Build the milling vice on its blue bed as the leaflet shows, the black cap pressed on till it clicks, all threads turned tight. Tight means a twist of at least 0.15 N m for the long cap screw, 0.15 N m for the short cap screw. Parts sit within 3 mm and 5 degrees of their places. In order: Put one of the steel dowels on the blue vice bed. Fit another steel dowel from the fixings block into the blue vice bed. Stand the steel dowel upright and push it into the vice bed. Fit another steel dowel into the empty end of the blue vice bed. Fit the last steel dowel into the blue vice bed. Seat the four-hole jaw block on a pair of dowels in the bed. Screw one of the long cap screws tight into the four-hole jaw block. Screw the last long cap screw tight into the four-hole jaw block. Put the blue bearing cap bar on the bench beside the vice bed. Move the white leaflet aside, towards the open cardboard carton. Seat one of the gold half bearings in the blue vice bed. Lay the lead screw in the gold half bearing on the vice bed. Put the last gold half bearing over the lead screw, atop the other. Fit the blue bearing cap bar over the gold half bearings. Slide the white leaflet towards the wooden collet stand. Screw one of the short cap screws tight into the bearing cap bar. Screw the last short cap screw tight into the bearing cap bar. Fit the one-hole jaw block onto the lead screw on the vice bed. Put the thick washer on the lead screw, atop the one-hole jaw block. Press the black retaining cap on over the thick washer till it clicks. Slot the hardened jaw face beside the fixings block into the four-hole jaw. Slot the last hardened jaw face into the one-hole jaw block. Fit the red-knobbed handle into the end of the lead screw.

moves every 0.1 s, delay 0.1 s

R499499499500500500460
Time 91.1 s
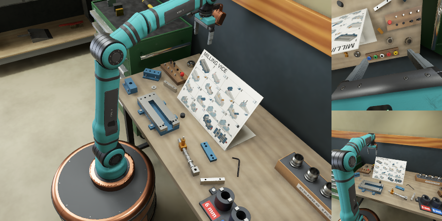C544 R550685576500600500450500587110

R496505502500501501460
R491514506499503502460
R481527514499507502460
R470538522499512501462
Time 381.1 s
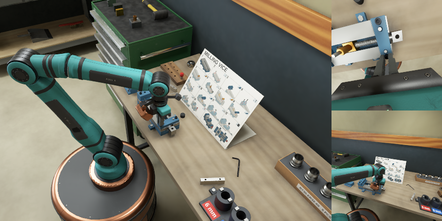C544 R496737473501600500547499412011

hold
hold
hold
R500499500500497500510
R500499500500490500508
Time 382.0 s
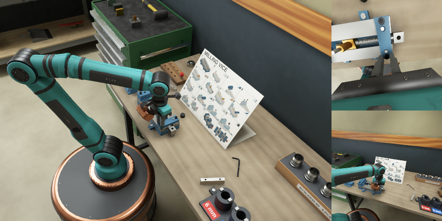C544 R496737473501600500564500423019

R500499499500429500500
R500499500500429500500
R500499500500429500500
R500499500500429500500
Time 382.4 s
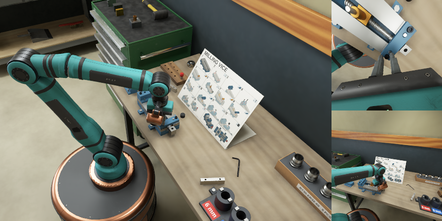C544 R496737473500600500600500493019

R500500499500428500500
R499500499500428500500
R499500499500428500500
R499499500500429500500
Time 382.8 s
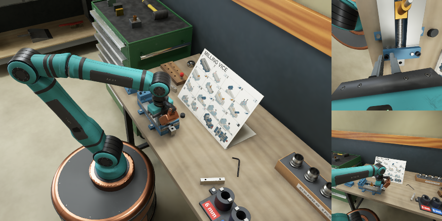C544 R496737473500600500573500568019

R500499500500429500500
R500499500500429500500
R500499499500429500500
R500499499501429500500
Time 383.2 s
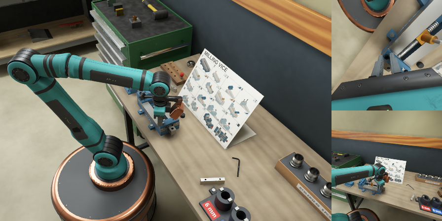C544 R496737473500600500500500600019

R500499499501429500500
R500499500501428500500
R499500500500428500500
R499500500500428500500
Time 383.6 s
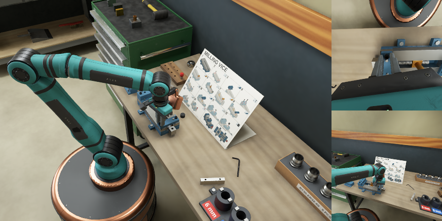C544 R496737473500600500427500568019

R500500499500429500500
R500499499500429500500
R500499499500429500500
R500499500500429500500
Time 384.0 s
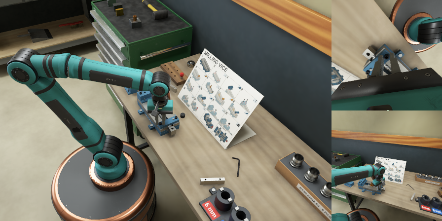C544 R496737473500600500400500492019

R500499500500430500500
R500500500500447500500
R500500499500469500500
hold
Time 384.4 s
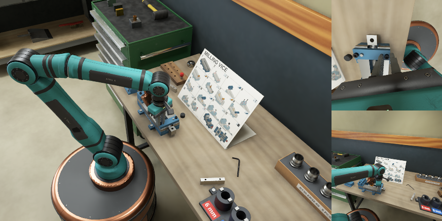C544 R496737473501600500434500425019

hold
hold
hold
R499499500500504500482
R499499500500510500500
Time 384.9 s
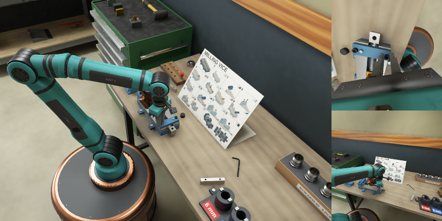C544 R496737473501600500443500418019

R500499500500529500500
R500499500500548500500
R500499500500563500500
R499499500500569500500
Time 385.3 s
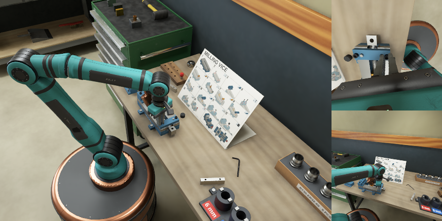C544 R496737473501600500423500436011

R499499500500571500500
R499499500501571500500
R499499500501571500500
R499499500500572500500
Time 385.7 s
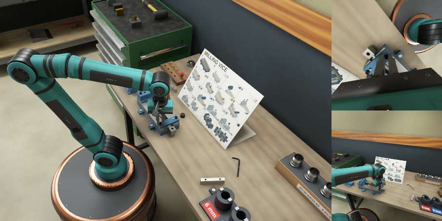C544 R496737473500600499401500511011

R499499500500572500500
R499499500500572500500
R499499500500571500500
R499499500500571500500
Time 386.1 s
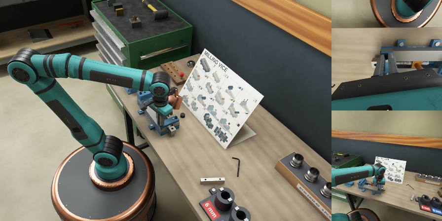C544 R496737473500600500441500580011

R499499500500571500500
R499499500500571500500
R499499500500572500500
R499499500500572500500
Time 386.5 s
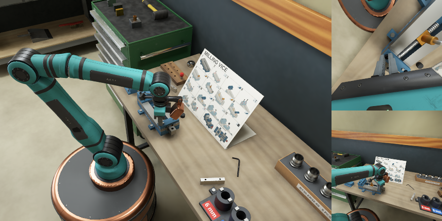C544 R496737473500600500518500598011

R499499500500572500500
R499499500500571500500
R499499500500571500500
R499499500500571500500
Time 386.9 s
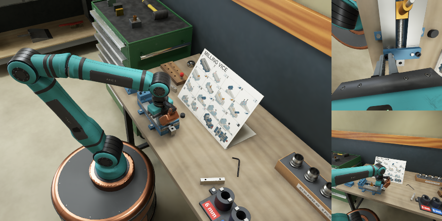C544 R496738473500600500590500544011

R499499500500571500500
R499499500500572500500
R499499500500572500500
R500499500500572500500
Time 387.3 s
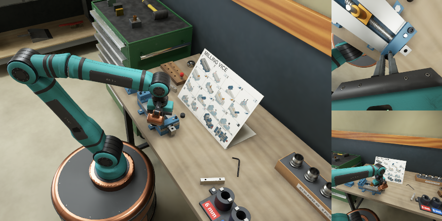C544 R496738473500600500597500475011

R500499500500570500500
R500499500500553500500
hold
R500499500501512500500
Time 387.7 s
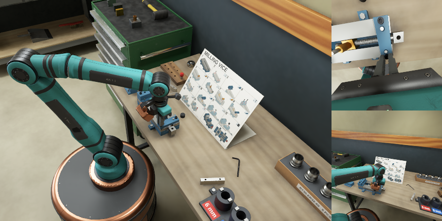C544 R496738473500600500551499414011

hold
hold
R500499500500500500500
hold
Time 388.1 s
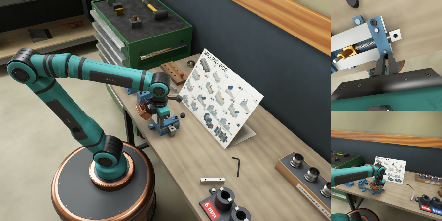C544 R496738473500600500541500409011

hold
R500499500500496500510
R500499500500490500508
R500499500500471500500
R499499499500452500500
R499499499500437500500
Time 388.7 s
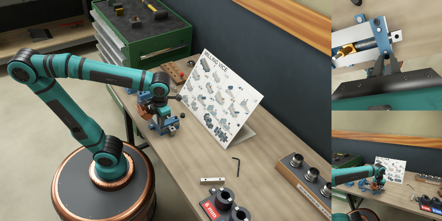C544 R496737473500600500552500414019

R499499500500431500500
R500500500500429500500
R500500500500429500500
R500500499500428500500
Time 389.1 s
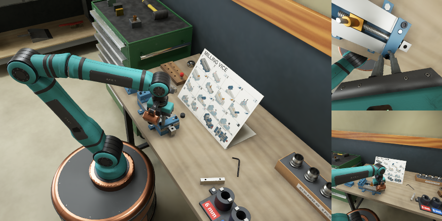C544 R496737474500600500596500472019

R499499499500428500500
R499499499500428500500
R499499500500429500500
R500499500501429500500
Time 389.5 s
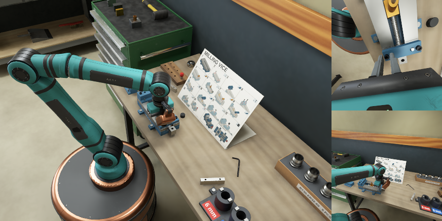C544 R496738473500600500585500552019

R500499500501429500500
R500499499501429500500
R500500499500429499500
R500500499500429499500
